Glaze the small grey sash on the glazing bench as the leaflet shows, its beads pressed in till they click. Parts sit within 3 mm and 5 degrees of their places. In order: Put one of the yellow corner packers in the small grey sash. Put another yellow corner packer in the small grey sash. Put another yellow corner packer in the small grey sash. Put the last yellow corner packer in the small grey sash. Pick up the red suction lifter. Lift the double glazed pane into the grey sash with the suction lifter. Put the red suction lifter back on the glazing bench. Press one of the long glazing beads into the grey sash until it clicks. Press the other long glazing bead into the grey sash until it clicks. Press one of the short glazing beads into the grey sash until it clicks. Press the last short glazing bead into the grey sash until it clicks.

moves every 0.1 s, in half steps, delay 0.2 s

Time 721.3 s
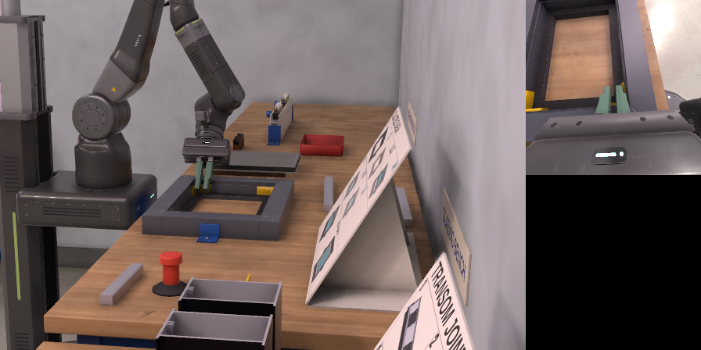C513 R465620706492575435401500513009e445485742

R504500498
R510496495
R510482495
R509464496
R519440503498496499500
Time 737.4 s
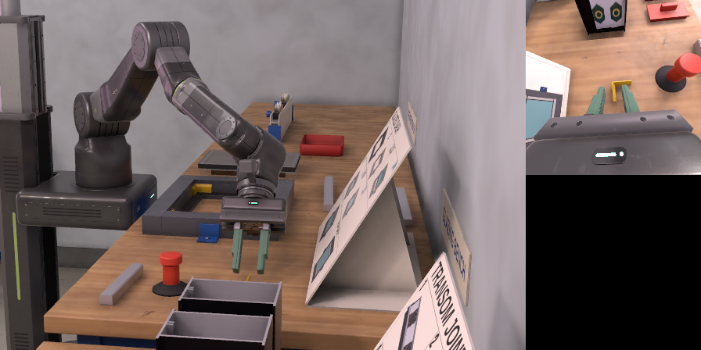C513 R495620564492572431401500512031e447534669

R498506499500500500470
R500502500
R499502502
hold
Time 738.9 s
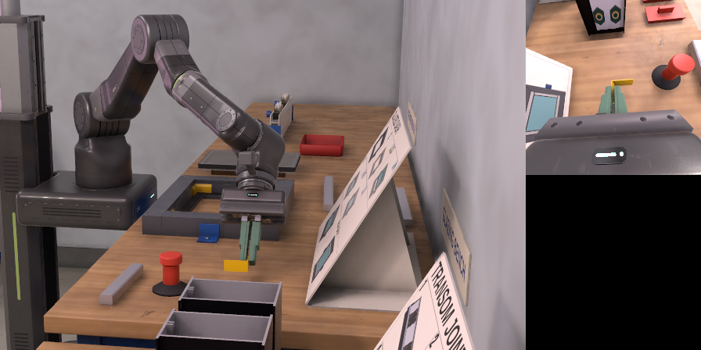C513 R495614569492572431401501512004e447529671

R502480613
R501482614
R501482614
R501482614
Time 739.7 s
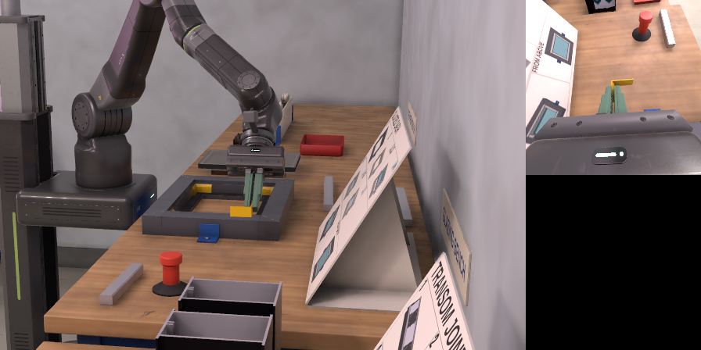C513 R496605616492572431401501512004e446501699

R502516605500502500500
R501522593
R500518567
R499512542
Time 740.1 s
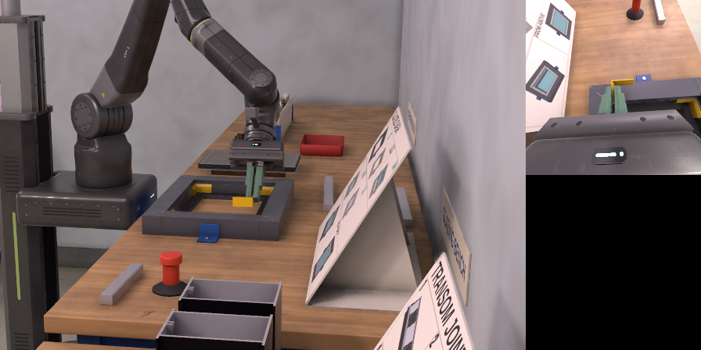C513 R496608638492572431401501512004e447495711

R498506518
hold
hold
R498498503
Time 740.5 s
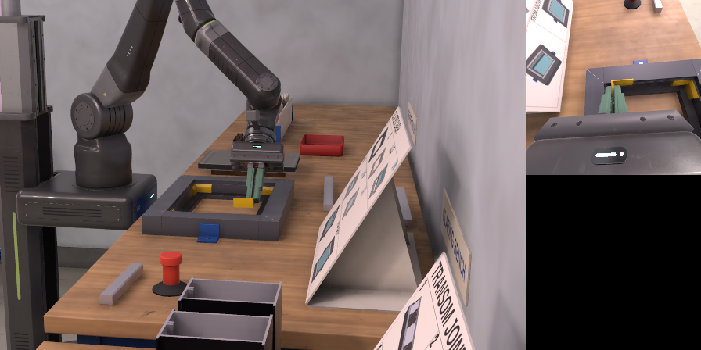C513 R496610646492572431401500513004e449494715

R498500503
R498512503
R496526502
R497534501
R497532501
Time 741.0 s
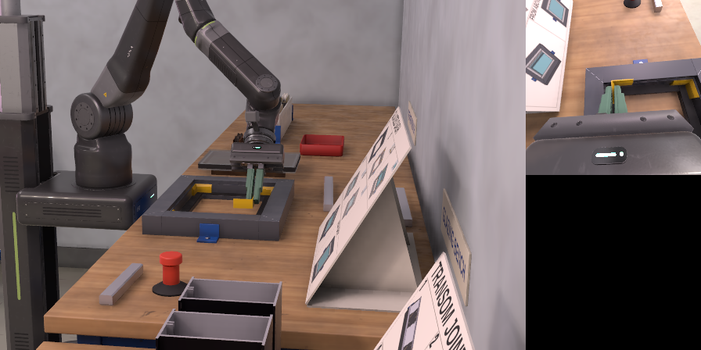C513 R496611646492572431401500513004e450495714

R497526501
R498520499499500502510
R498512499500500500506
R498506499
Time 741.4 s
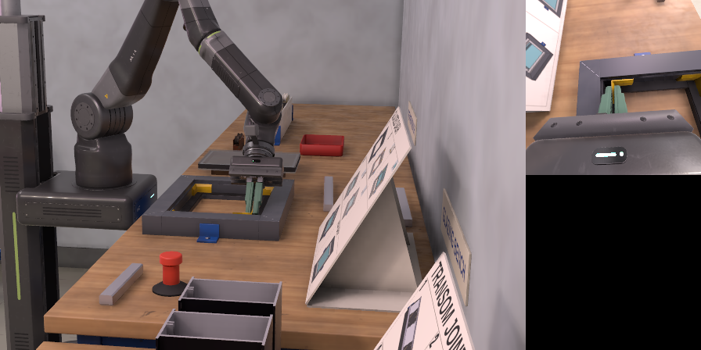C513 R496618646491572431401500512004e454498712

R497498501500500500500
hold
hold
hold
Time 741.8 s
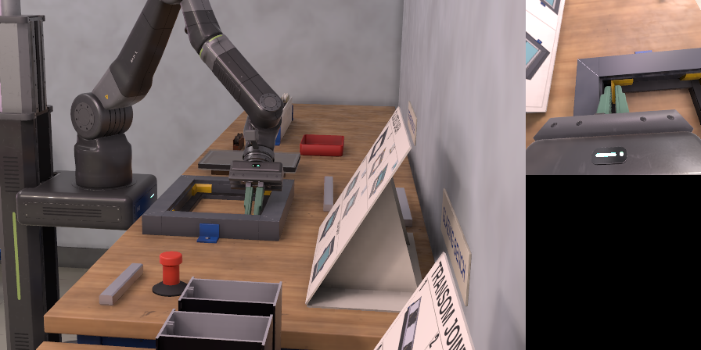C513 R496620645491572431401500513010e455499711

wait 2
R499486502
R497472501
R494464501
R493468503
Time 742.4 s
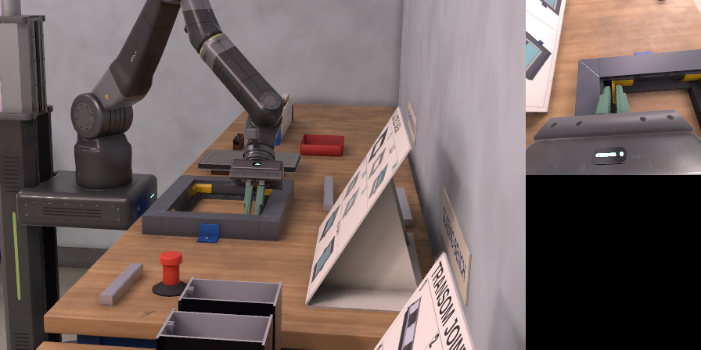C513 R496618645491572431401500512010e454499711

R486478503
R476492504
R473504505
R476516504
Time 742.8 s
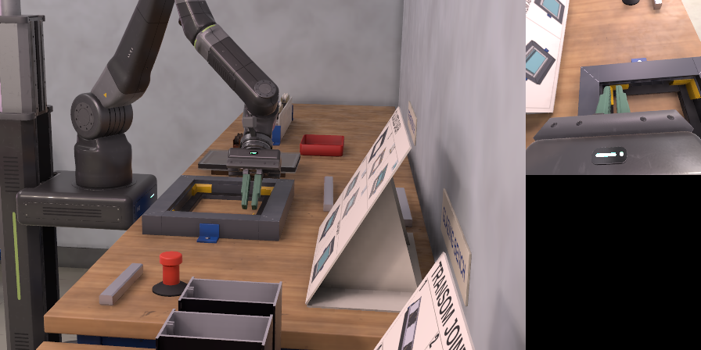C513 R494613646491572431401500512010e450495713

R487526501
R496530500
R507520497
R513510494
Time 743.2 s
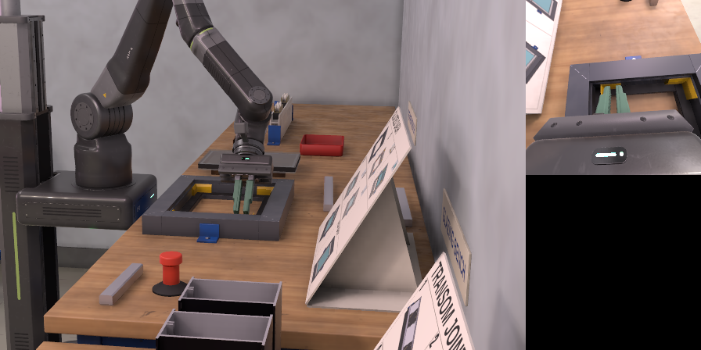C513 R490618646491572431401500512010e450496712

R517502496
R517500496
R515498498
R513498499
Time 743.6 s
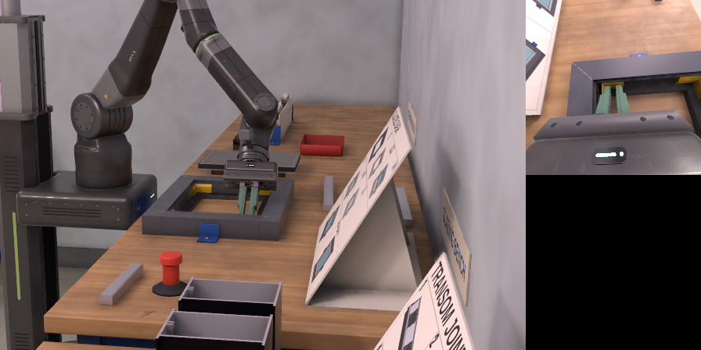C513 R493620645491572431401500513010e453498711

R507498500
hold
hold
R492498505
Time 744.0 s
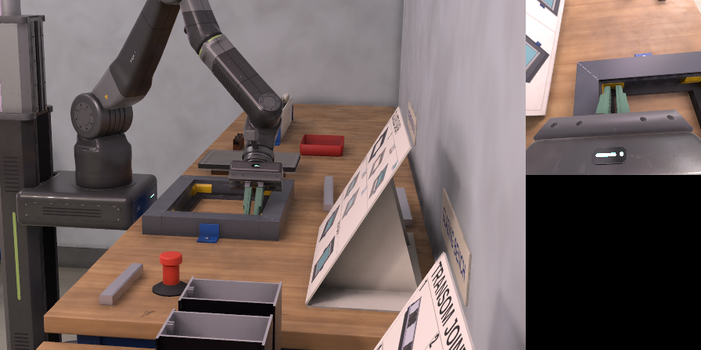C513 R496620644491572431401499513009e454500710

R486494508
R486478508
R490458501
R488436485
R483424463500500500540
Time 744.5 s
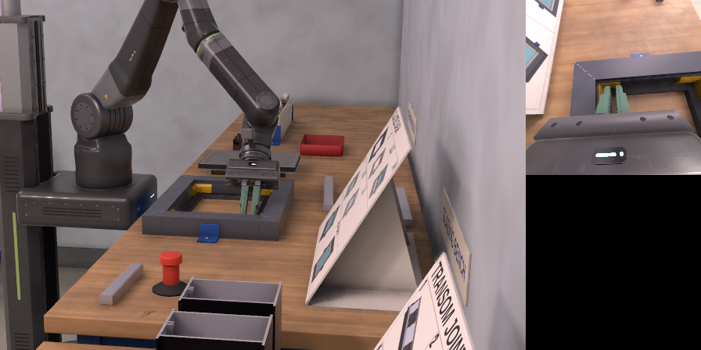C513 R494618645491572431401500512010e453498711

R474436436500500500540
R466458412500500500540
R462474400500500500540
R462476400500500500536
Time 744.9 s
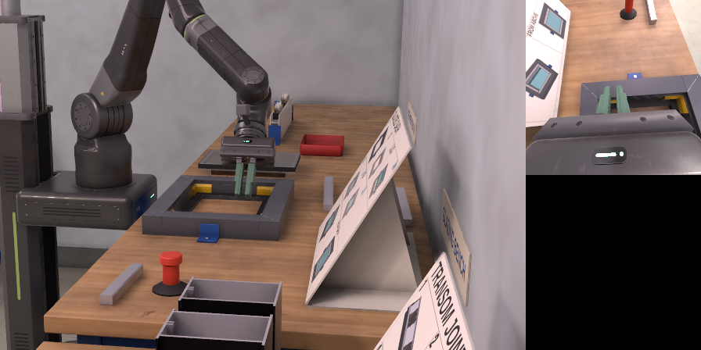C513 R490605637491572431401500512010e443492712

R462480400
R460482399
R460488399497500501500
R460492399
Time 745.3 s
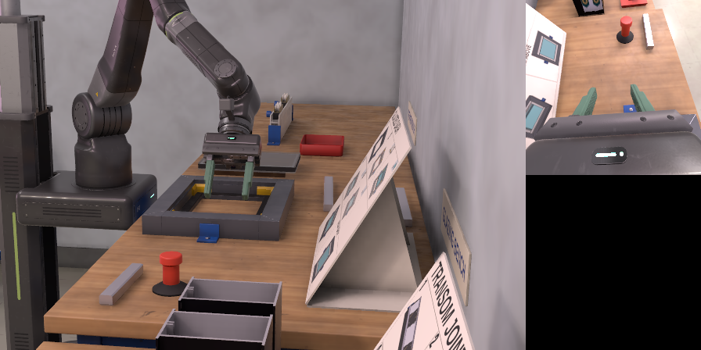C513 R483600615491572432401499512062e437494703

R462496400498500499500
R460498399
R460504399
R461508402
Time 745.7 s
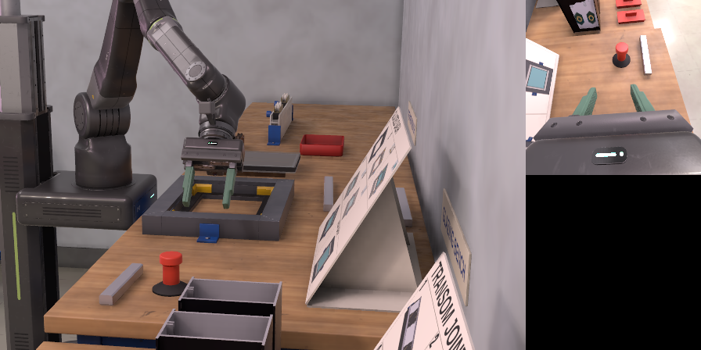C513 R475599593491572431401499513062e433499692

R463510408
R469510419
R477508443
R485506467
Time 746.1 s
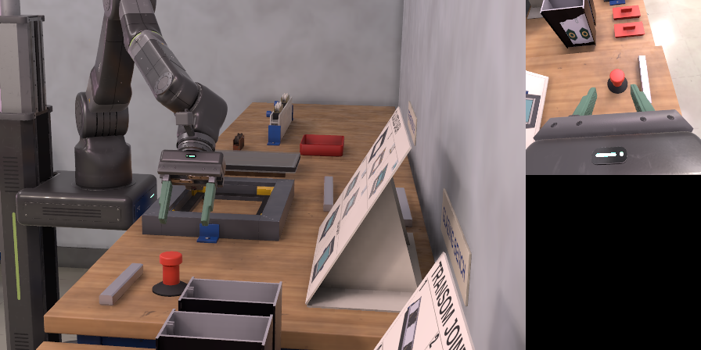C513 R467600571491572431401500513062e429509679

R493500489
hold
hold
R499498502
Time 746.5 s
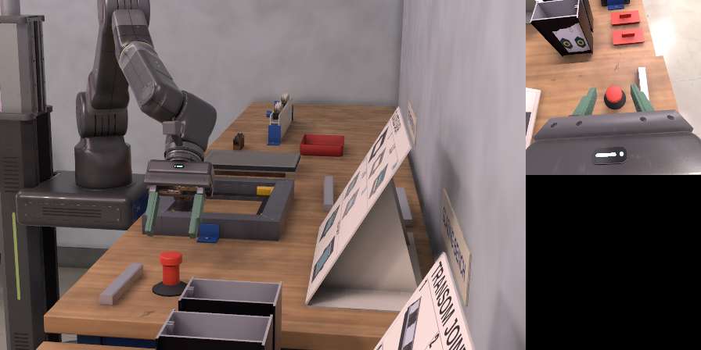C513 R463602562491572431401500512062e428514674

R500502500
R500514496
R499530490
R498544485497500501500
R496548483
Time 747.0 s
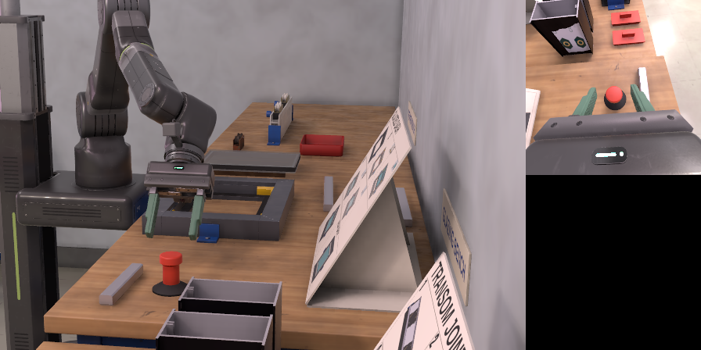C513 R464603562491572431401500512062e428515673

R497540486
R498532489
R498522492
R498512496500500500460
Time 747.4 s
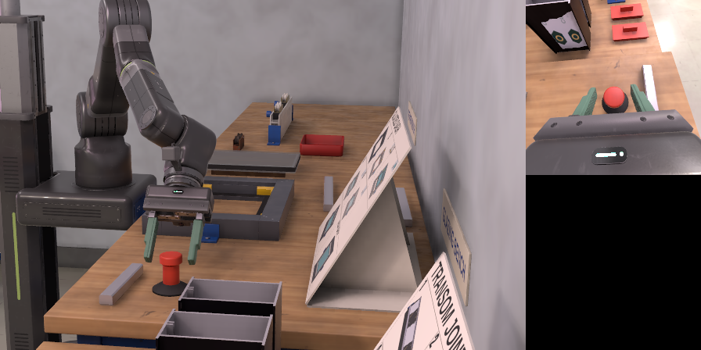C513 R463613558491571430401500512062e429521668

R498506499500500500460
R499504502500500500460
hold
R499498502500500500460
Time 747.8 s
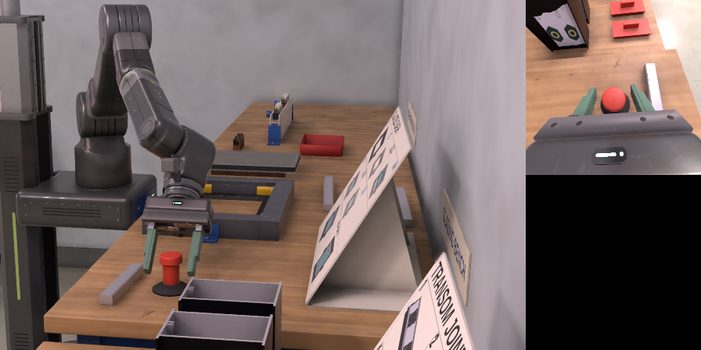C513 R463617556491571430401500512062e430524666

R499498502500500500463
hold
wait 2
R500474504
R500450512
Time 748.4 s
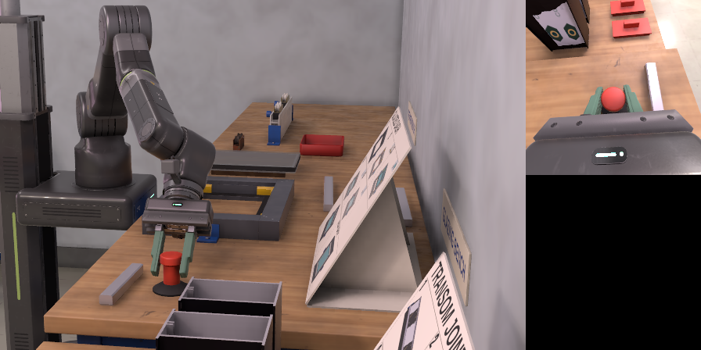C513 R463617556491571430401500512037e430524666

R505434536498498499500
R509436565498496499500
R513450591500494500500
R516470605503492499500
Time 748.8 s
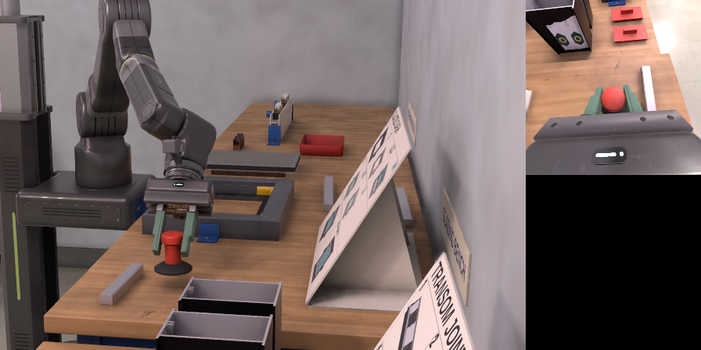C513 R464608561492571430401500511037e429518670

R516482609503490499500
R516482609500490500500
R518482611500490500500
R518484611500490500500
